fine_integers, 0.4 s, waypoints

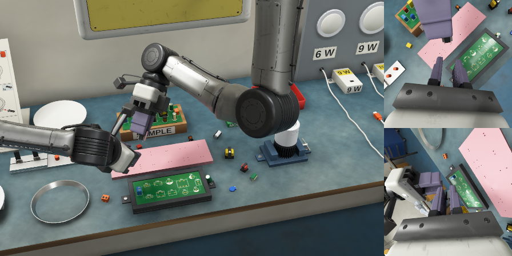R 81 49 964, -52 42 -74, 60 -44 -67, 12. L 26 88 935, 54 -45 -71, -78 -59 -21, 24. Base. Camera -817 129 1703, 75 -17 -64, -23 -97 0
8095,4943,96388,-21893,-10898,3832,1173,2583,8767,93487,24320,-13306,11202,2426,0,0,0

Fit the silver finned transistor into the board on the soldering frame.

2263,2031,94875,-22538,-15850,1462,0,12347,7724,92306,21752,-19677,12112,1726,1,-3,2
